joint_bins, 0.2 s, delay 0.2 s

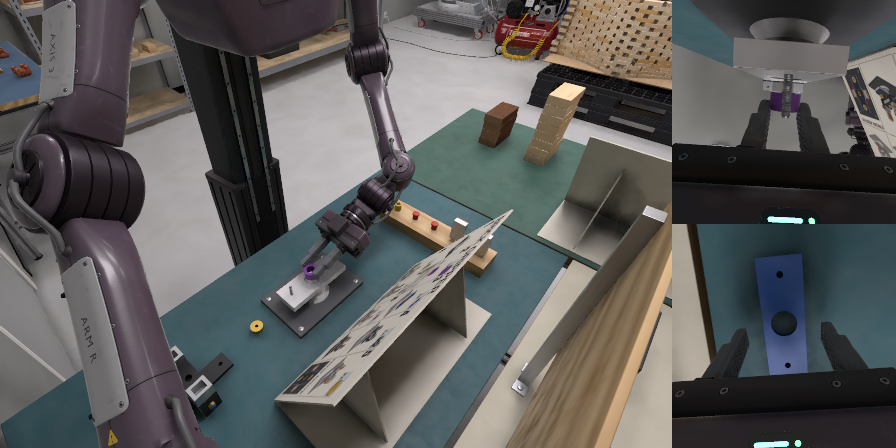R joints 28 39 -21 38 -48 -47 -46, 472 -531 850, -1 -21 -98, -100 4 0, 75. L joints -1 12 -42 68 -54 5 -21, 238 -132 885, -11 -93 -34, 99 -13 1, 27. Torso joints 945. Base. Camera 578 -476 1455, -46 57 -68, 79 61 -2

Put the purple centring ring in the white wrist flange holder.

128 128 128 128 128 128 128 174 128 128 128 128 128 128 128 1 128 128 128 128
